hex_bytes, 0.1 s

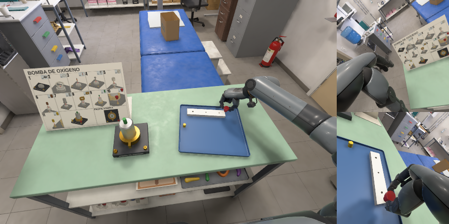R 294 606 535, 0 100 1, -74 0 68, 10, tips 16 26 123, 25 62 125, 6 45 65, -13 41 58. L -460 223 171, 0 100 -1, 43 -1 -90, 96, tips 17 13 122, 29 -106 123, 6 -107 125, -18 -107 121. Base. Head -8 50. Camera 678, 0 77 64, 100 0 0

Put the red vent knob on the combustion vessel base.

9188667E17F2804806FFF800800800800800800800800800800800800800800800800800800000800800800800800800800800800800800800800800800800800
